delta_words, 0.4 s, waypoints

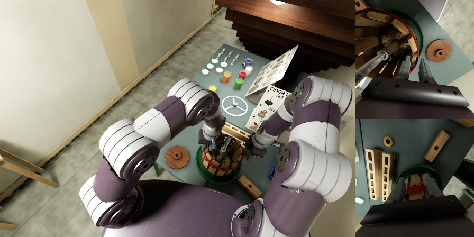R 345 775 326, -1 100 0, -15 -1 -99, 51. L 138 755 351, 0 100 -1, -100 0 8, 26. Base. Camera 970, 0 83 57, 100 0 0

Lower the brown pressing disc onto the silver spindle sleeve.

R right 20 down 60 near 70 cw 26 open 14 L left 5 up 65 away 5 tipaway 2 cw 3 tipright 2 open 1 B500500500
